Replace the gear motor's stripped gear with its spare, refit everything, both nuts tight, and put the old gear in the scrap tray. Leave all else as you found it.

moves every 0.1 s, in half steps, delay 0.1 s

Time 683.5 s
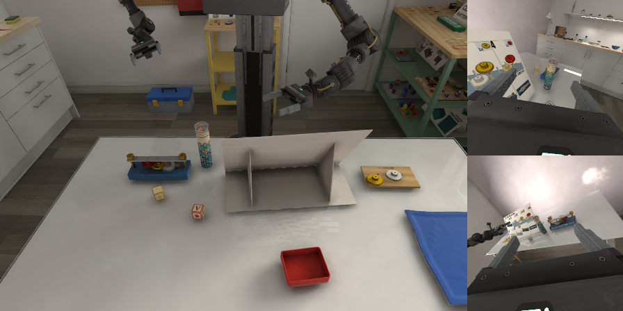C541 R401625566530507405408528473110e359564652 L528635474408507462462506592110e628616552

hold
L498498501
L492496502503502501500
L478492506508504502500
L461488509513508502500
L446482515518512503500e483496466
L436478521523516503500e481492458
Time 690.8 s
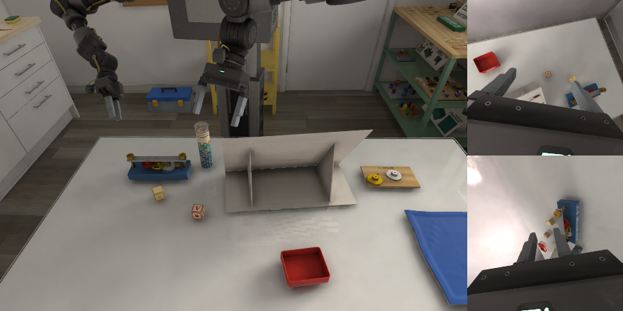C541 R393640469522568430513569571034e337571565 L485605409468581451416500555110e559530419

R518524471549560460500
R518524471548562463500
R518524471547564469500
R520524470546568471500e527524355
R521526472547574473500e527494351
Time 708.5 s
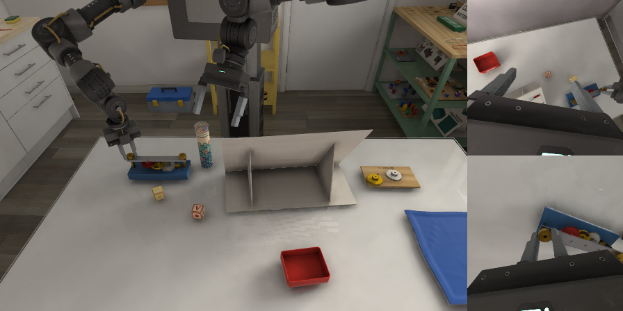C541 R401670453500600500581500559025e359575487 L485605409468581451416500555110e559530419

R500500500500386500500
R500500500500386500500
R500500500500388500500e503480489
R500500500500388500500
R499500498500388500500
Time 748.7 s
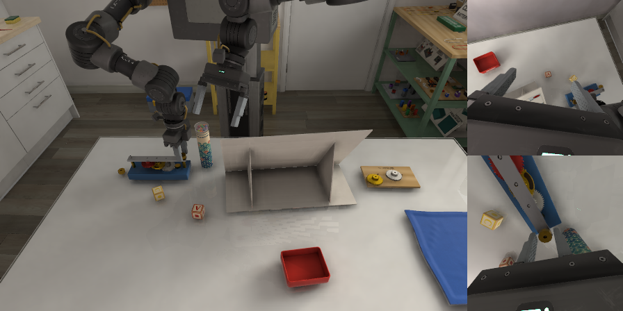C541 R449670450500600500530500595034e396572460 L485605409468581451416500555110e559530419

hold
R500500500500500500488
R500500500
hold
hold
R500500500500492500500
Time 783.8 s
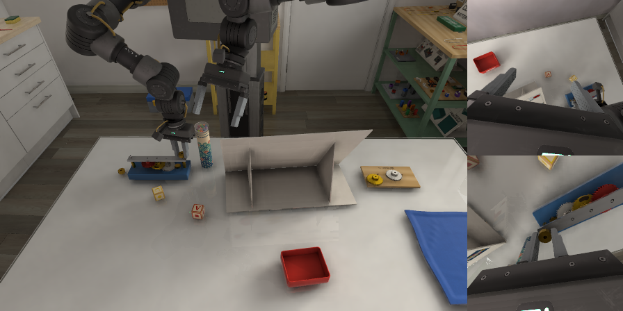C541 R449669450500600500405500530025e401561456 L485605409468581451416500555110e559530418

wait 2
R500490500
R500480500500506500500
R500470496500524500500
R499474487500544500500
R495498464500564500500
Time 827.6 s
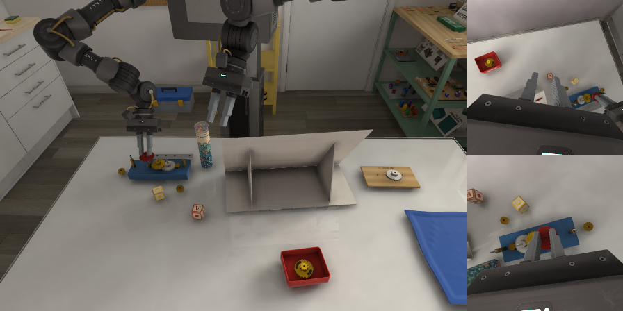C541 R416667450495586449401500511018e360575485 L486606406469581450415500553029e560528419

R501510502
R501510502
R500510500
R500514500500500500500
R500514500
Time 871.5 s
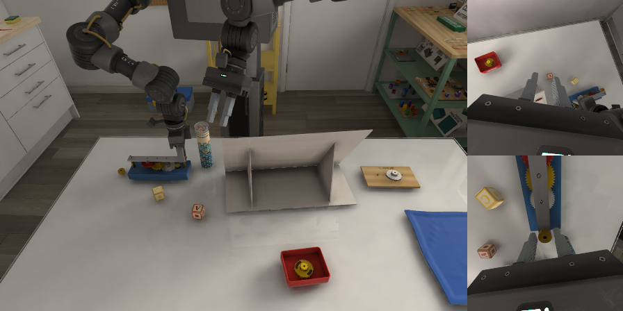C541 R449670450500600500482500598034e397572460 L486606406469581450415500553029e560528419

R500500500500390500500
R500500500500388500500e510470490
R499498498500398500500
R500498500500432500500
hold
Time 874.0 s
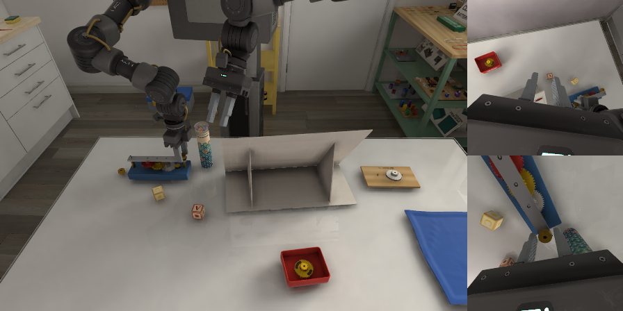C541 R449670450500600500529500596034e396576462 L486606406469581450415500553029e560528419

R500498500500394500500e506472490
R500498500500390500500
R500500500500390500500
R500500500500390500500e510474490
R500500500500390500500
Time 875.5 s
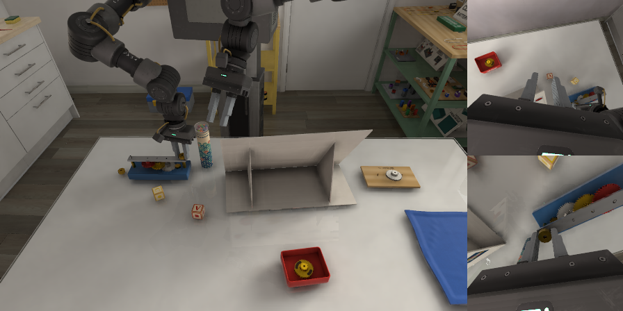C541 R449670450500600500405500530025e400566458 L486606406469581450415500553029e560528419

R500500500500584500500
R500500500500604500500
R500500500500610500500e487524510
R500500500500610500500
R500500500500612500500
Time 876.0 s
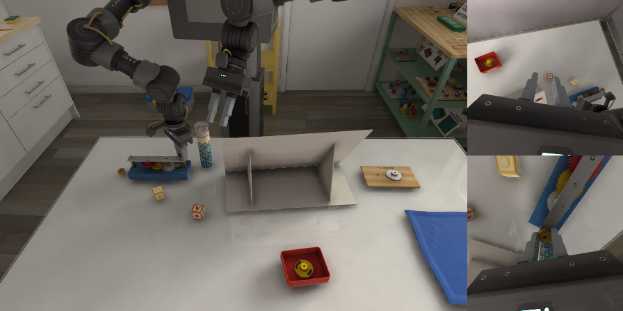C541 R449670450500600500445500584025e398570459 L486606406469581450415500553029e560528419

R500500500500610500500
R498500501500604500515e492520509
R498500501500566500509
hold
R501500502500504500500
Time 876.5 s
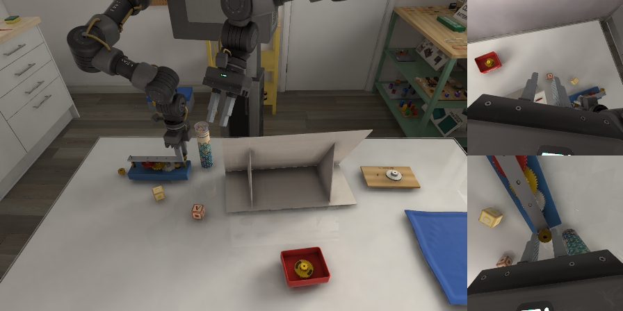C541 R449670450500600500529500596029e396575462 L486606406469581450415500553029e560528419

R501500502500492500500
R501500502500456500500
R500500500500416500500
R500500500500396500500
R502500499499392498500e509470488
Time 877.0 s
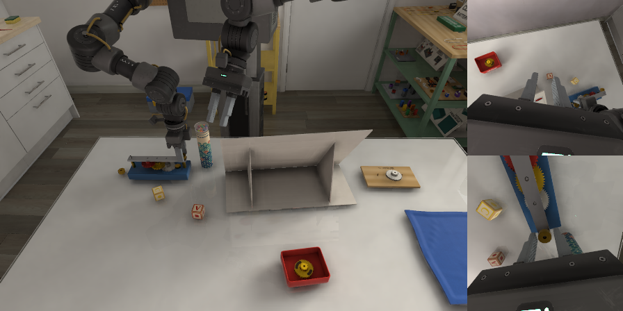C541 R449670450500600500501500600034e396574461 L486606406469581450415500553029e560528419

R500500500500390500500
R500498500500390500500
R500498500500388500500
R500500500500398500500
R498500501500432500500
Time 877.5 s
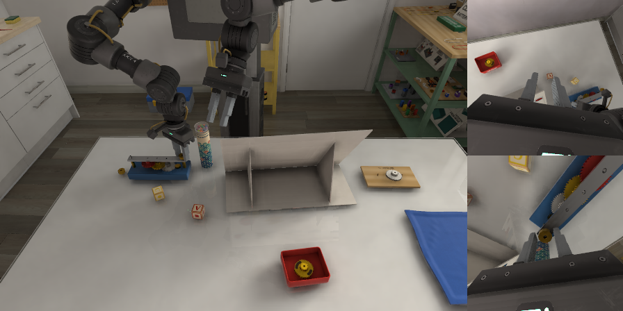C541 R449670450500600500418500557034e399567458 L487606406469581450415500553029e560528419

hold
hold
hold
R501500502500500500488
hold
hold
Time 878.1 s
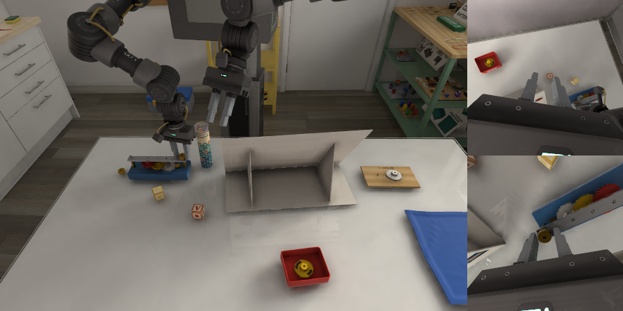C541 R449670450500600500405500530034e400566458 L486606406469581450415500553029e560528419

hold
R500500500
hold
R500500500500524500496
R500500500500566500500e491510505
R500500500500596500500
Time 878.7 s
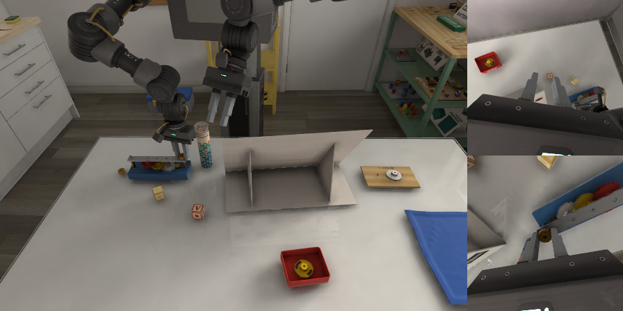C541 R449670450500600500407500536025e399566458 L486606406469581450415500553029e560528419

R500500500500608500500
R500500500500610500500
R498500501500612500500e490524510
R498500501500610500500
R498500501500610500500
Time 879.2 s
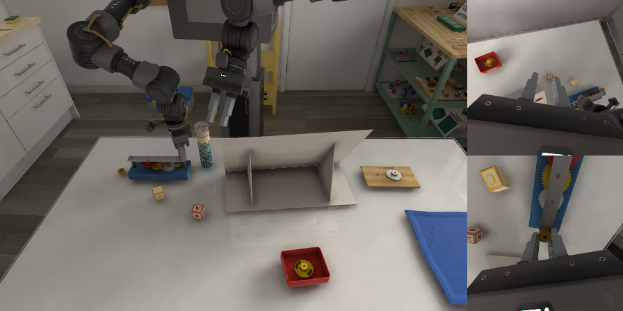C541 R449670450500600500472500596025e397572460 L486606406469581450415500553029e560528419

R498500501500588500514
R498500501500546500509
hold
hold
R500500500500476500500
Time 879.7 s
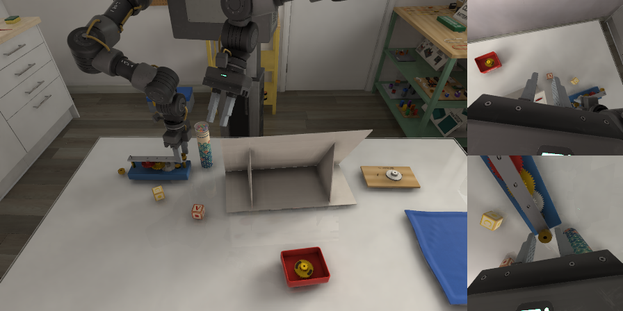C541 R449670450500600500531500595039e395576462 L486606406469581450415500553029e560528419

R502500499500434500500e506478490
R502500499500402500500
R501500502500390500500
R501498502500390500500
R501498502500390500500
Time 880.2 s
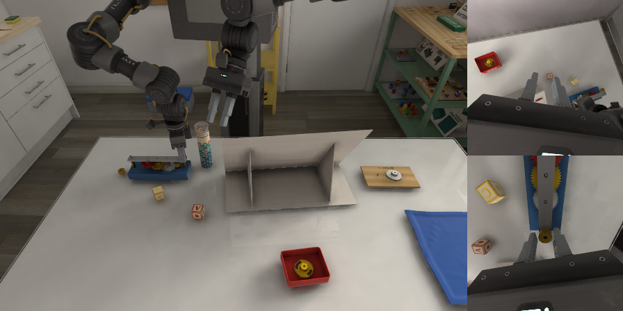C541 R449671450500600500472500596034e397572460 L487606406469581450415500553029e560528419

R500500500500390500500e512470489
R500500500500390500500
R500500500500414500500
R500500500500456500500
hold
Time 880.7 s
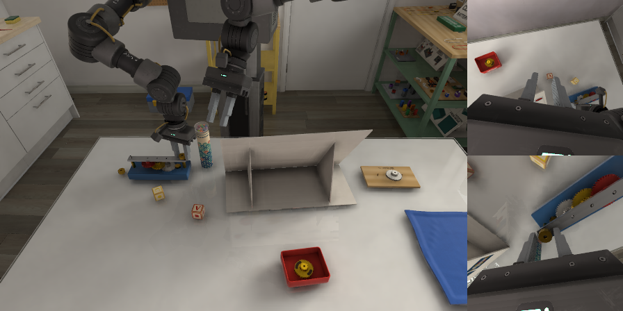C541 R449671450500600500407500536034e400566458 L487606406469581450415500553029e560528419

hold
R500498500500500500488
hold
hold
hold
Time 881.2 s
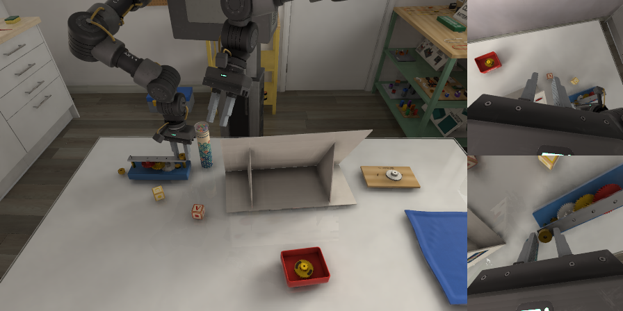C541 R449670450500600500405500530034e400565458 L486606406469581450415500553029e560528419

hold
hold
R500500500499524498496
R500500500499566498500
R500500500500596500500e489522509
R500500500500608500500
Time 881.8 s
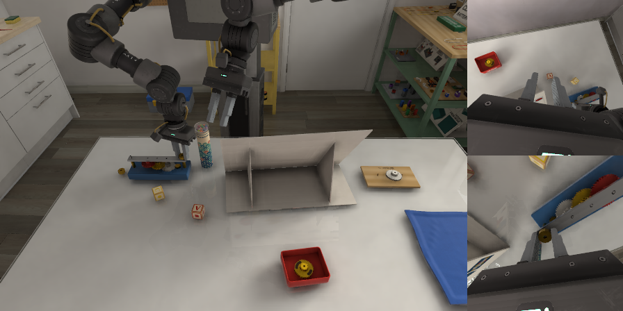C541 R449670450500600500413500549025e399567458 L487606406469581450415500553029e560528419

R500500500500610500500
R500502500500612500500e490526510
R500502500500612500500
R500502500500610500500
R500502500500586500514
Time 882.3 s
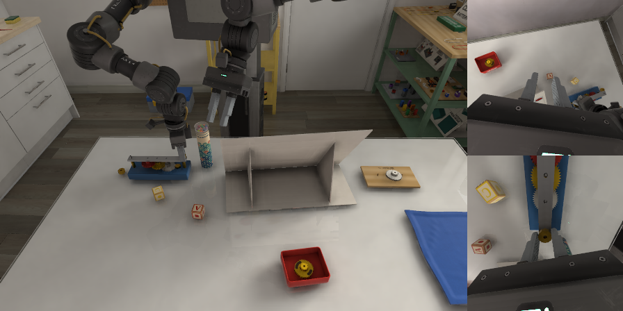C541 R449670450500600500491500600025e396573461 L487606406469581450415500553029e560528419

R500502500500544500509
hold
R501500502
R501498502500476500500
R500500500500434500500e504478491
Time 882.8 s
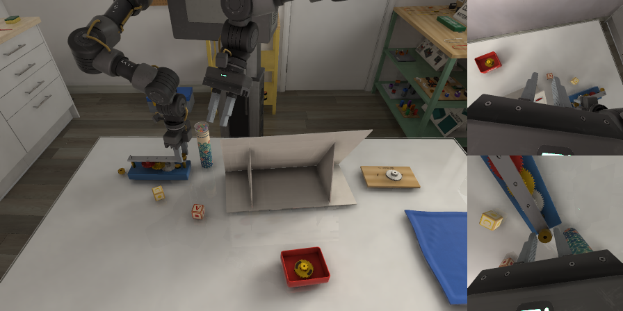C541 R449671450500600500531500595034e396577462 L487606406469581450415500553029e560528419

R500500500499402498500
R500500500500392500500
R500498500500392500500
R500500500500390500500e510472490
R500500500500390500500
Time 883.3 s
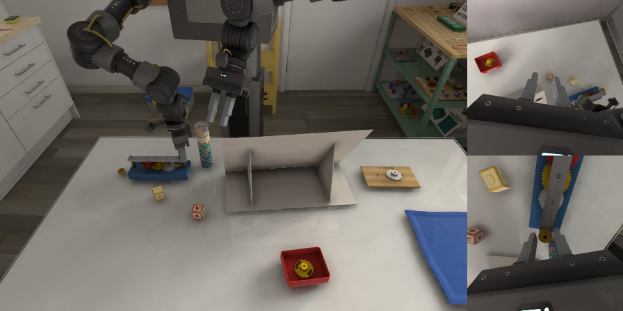C541 R449671450500600500454500589034e397571460 L486606406469581450415500553029e560528419

R501500502500390500500
R499498503500414500500
R500498500500456500500
hold
R500500500
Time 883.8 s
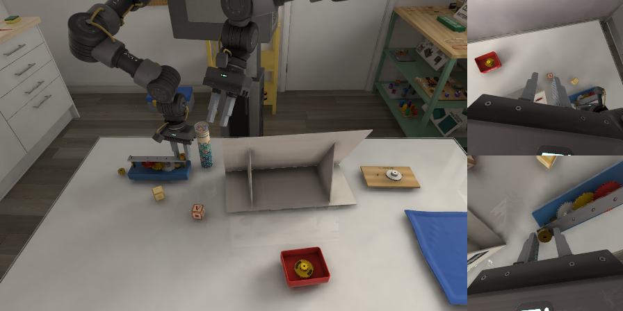C541 R449671450500600500405500531034e400566458 L487606406469581450415500553029e560528419

R500500500500500500488
hold
R500500500
hold
R500500500499524498500
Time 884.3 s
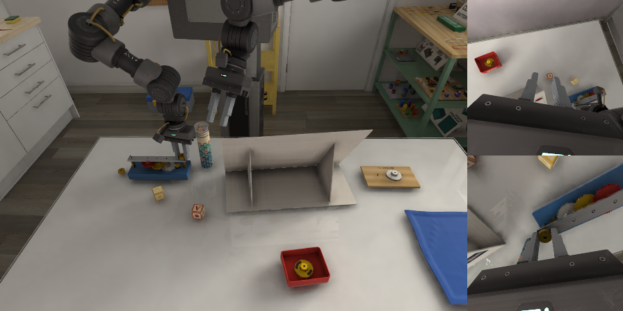C541 R449671450500600500405500530025e400566458 L486606406469581450415500553029e560528419

R500500500499566498496e491512505
R500500500500598500500
R500500500500608500500
R500500500500610500500
R500500500500610500500
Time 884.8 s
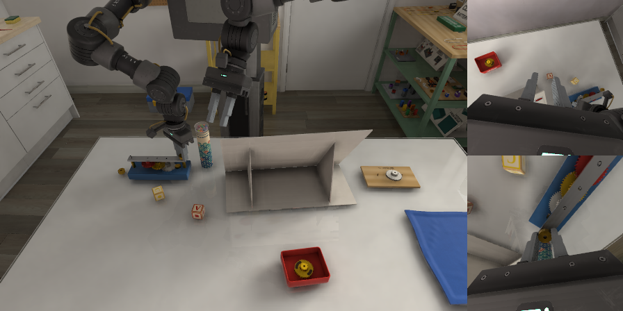C541 R449671450500600500438500578025e398570459 L486606406469581450415500553029e560528419

R501500502500608500500e492522509
R501500502500610500500
R501500502500588500514
R501500502500544500509
hold
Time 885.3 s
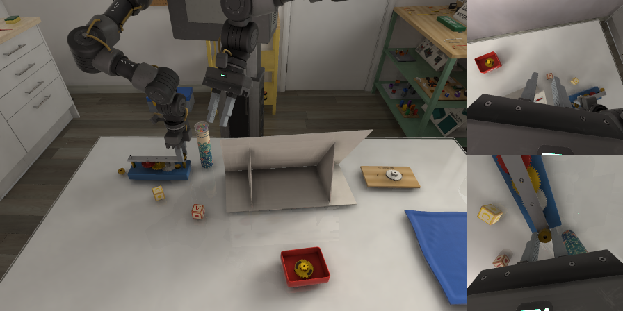C541 R449671450500600500525500597025e396576462 L486606406469581450415500553029e560528419

hold
R500500500500476500500
R500500500500434500500
R500500500500404500500e506474490
R500500500500392500500
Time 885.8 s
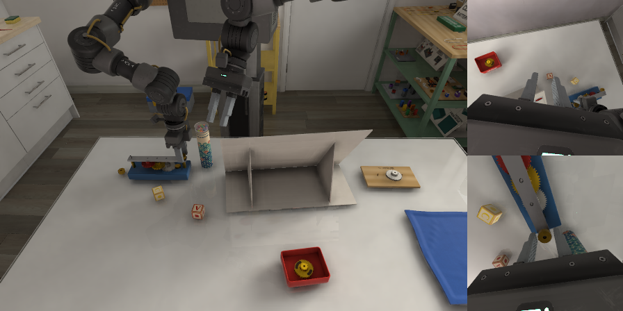C541 R449671450500600500511500599034e396576462 L486606406469581450415500553029e560528419

R500498500500390500500
R501500502500388500500e512474489
R500500500500390500500
R500500500500390500500
R500498500500414500500
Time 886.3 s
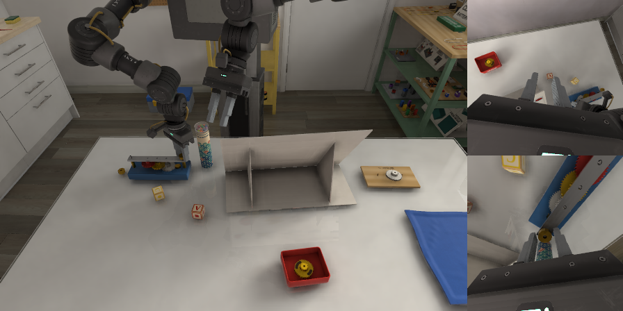C541 R449671450500600500424500565034e399569459 L486606406469581450415500553029e560528419

R500498500500456500500
R498500501500488500500
R500500500
R500500500
hold
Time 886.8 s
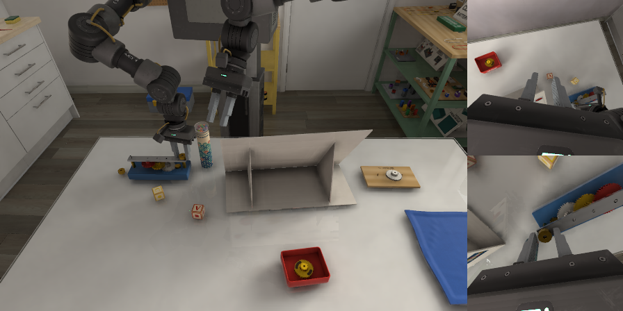C541 R449671450500600500405500530034e400566458 L486606406469581450415500553029e560528419

hold
R499498498500500500488
hold
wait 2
R500500500500508500500
R500500500499544498500e495504503
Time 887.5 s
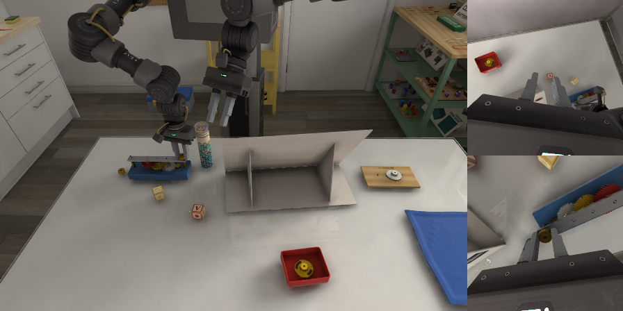C541 R449670450500600500405500530025e400566458 L486606406469581450415500553029e560528419

R500500500499584498496
R500500500500604500500
R500500500500608500500
R500500500500612500500
R500500500500610500500e490524510
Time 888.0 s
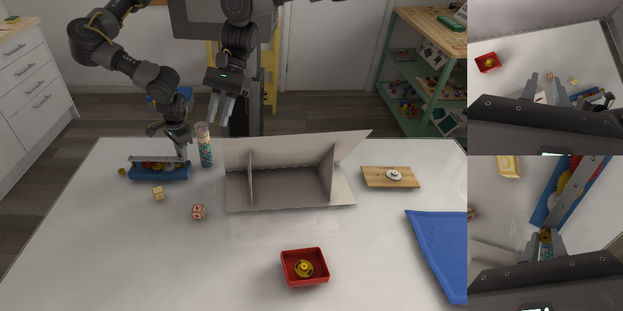C541 R449670450500600500445500584025e397570460 L486606406469581450415500553029e560528419

R500500500500610500500
R500500500500602500515
R500500500500566500509
R500500500500528500500
hold
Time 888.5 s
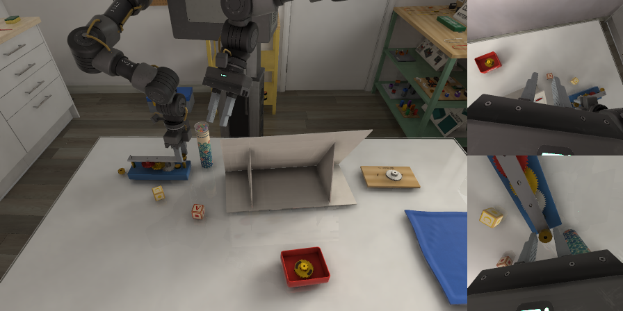C541 R449671450500600500528500596034e395576462 L486606406469581450415500553029e560528419

R501500502500494500500
R501500502500460500500e503486494
R500500500500424500500
R500498500500406500500
R500498500500402500500
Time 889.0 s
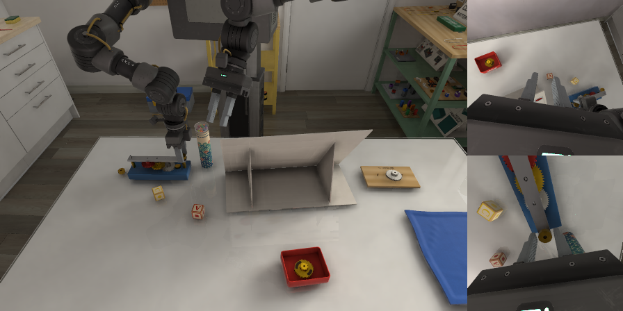C541 R449671450500600500505500600034e396574461 L486606406469581450415500553029e560528419

R500500500500402500500e510476490
R501500502500408500500
R500500500500442500500
R500500500
hold
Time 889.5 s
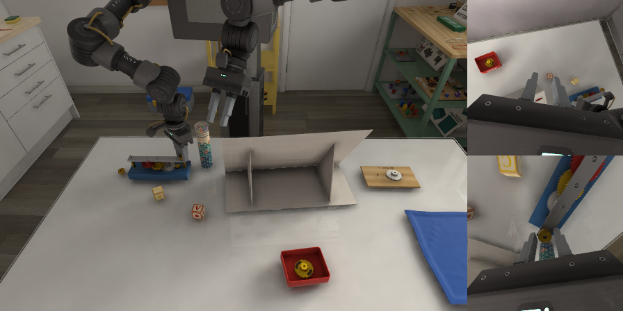C541 R449671450500600500434500575034e398569459 L487606406469581450415500553029e560528419

R500498500500500500500
hold
R500500500500500500481
hold
hold
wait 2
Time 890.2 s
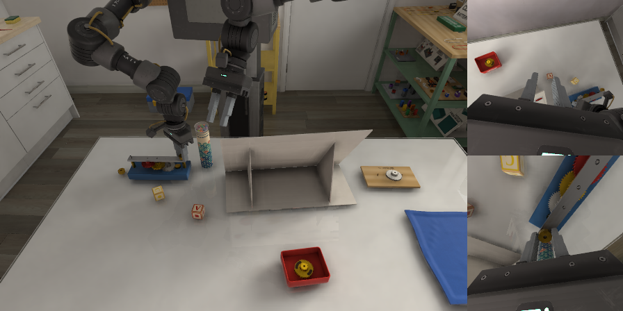C541 R449671450500600500433500574025e398569459 L487606406469581450415500553029e560528419

hold
R500500500499520498500
R500500500499554498500
R500500500500582500500
R500500500500590500500e491516508
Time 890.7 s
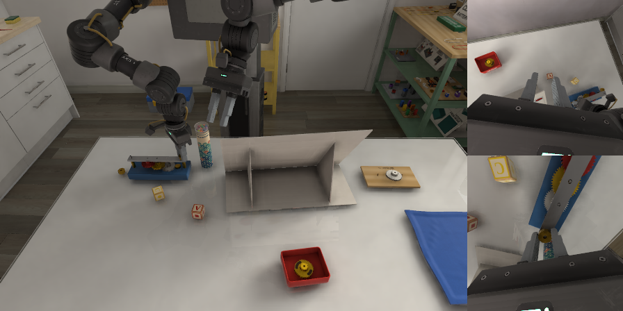C541 R449671450500600500453500588025e397571460 L487606406469581450415500553029e560528419

R500500500500580500500
R500500500500560500500
R500500500500544500500
R500500500500536500500
R500500500500536500500
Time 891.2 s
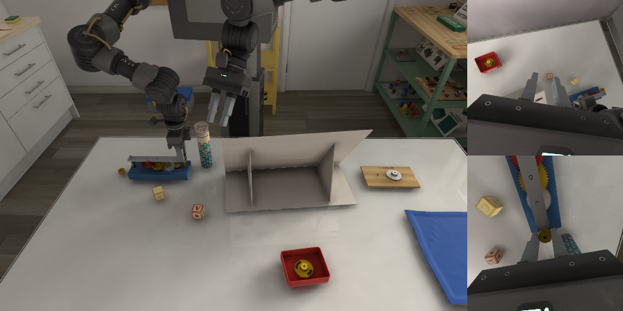C541 R449671450500600500508500600025e396575461 L486606406469581450415500553029e560528419

R500500500500536500500
R500500500500528500500
R500500500500516500500
hold
hold
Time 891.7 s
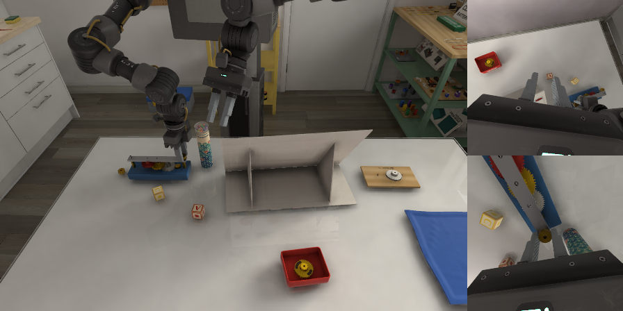C541 R449671450500600500530500595025e396576462 L486606406469581450415500553029e560528419

R500500500500502500514
R500500500500500500509
hold
hold
hold
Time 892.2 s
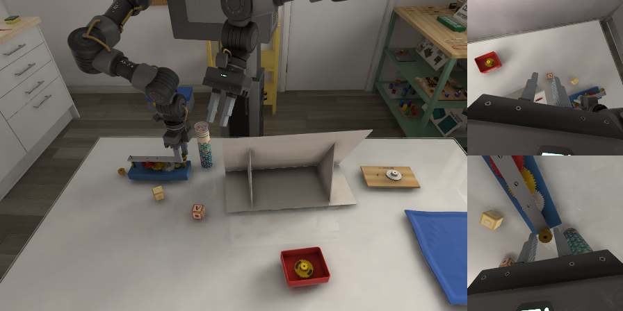C541 R449671450500600500530500595034e396577462 L486606406469581450415500553029e560528419

hold
R500500500500494500500
R500500500500458500500
R500498500500416500500e504476491
R501498502499394498500
R501500502500390500500
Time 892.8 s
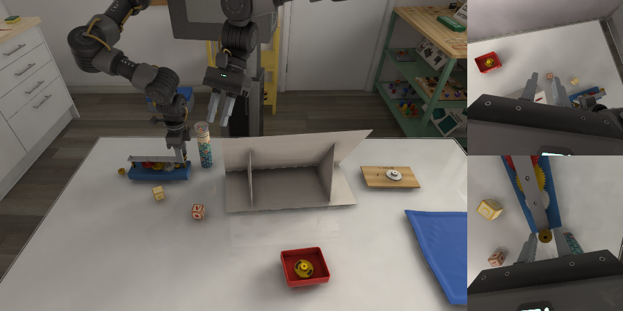C541 R449671450500600500501500600034e396575461 L486606406469581450415500553029e560528419

R500500500500392500500e512474489
R500500500500392500500
R500498500500390500500
R498500501500396500500
R498500501500434500500
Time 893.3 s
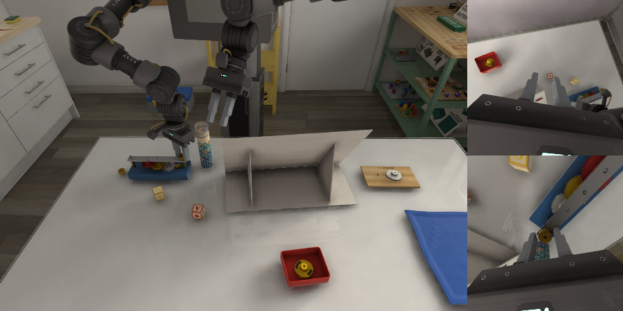C541 R449671450500600500418500557034e399568459 L486606406469581450415500553029e560528419

R500500500500474500500e502488496
hold
hold
hold
R501500502500500500481
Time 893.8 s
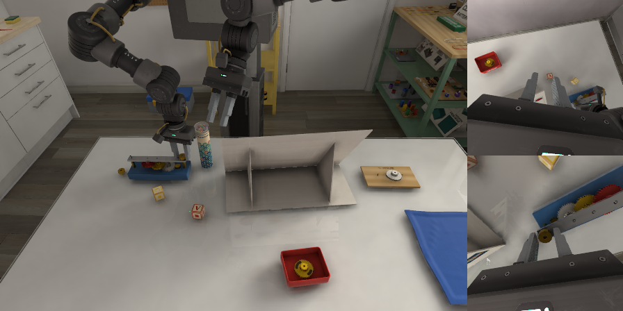C541 R449671450500600500405500530034e400566458 L486606406469581450415500553029e560528419

hold
hold
hold
R500500500500508500500
R500500500500522500500
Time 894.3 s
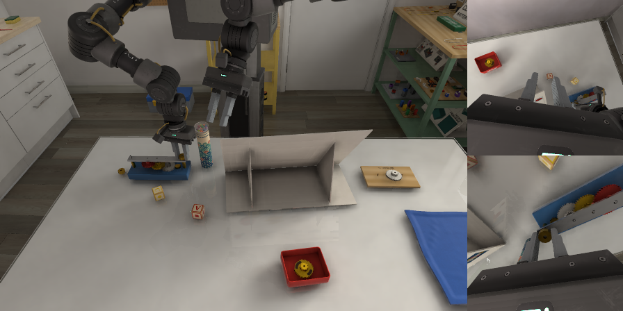C541 R449671450500600500405500530025e400566458 L486606406469581450415500553029e560528419

R500500500500534500500
R500500500500540500500
R500500500500498500500
hold
hold
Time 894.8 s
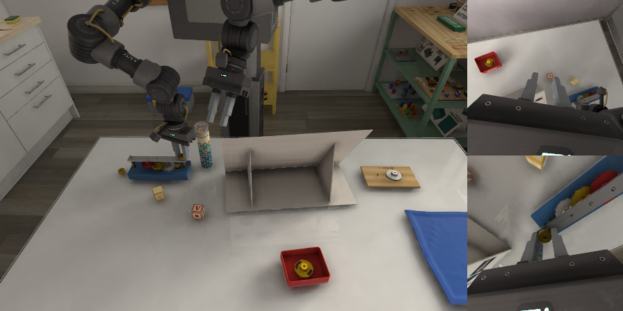C541 R449671450500600500409500542025e399567458 L486606406469581450415500553029e560528419

hold
hold
R500500500500500500515
R500500500500500500509
hold
hold
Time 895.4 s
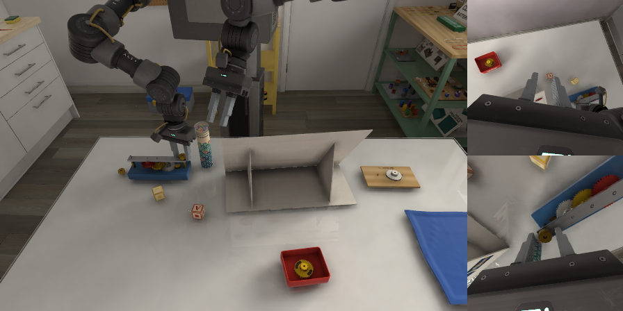C541 R449671450500600500409500541039e399567458 L486606406469581450415500553029e560528419

hold
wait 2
R500490500
R500478500
R493462500500498500500
R483450503500496500500
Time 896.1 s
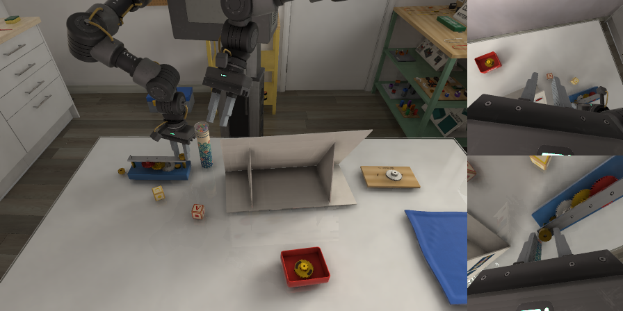C541 R449669450500600500409500541033e399565458 L486606406469581450415500553029e560528419

R455456503500494500500
R425474506500492500500
R397492506500492500500e413472534
R381498506500490500500
R377500506502490499500
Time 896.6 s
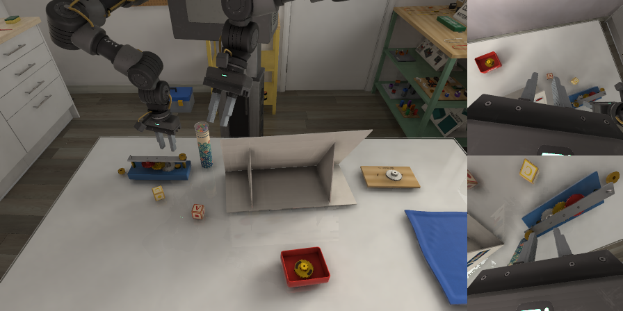C541 R435660451500600499407500536033e385557462 L487606406469581450415500553029e560528419

R375500507502490499500
R377504506500490500500
R378510505500490500500e420506569
R387532505500488500500e434526566
R406556505500488500500e460536546
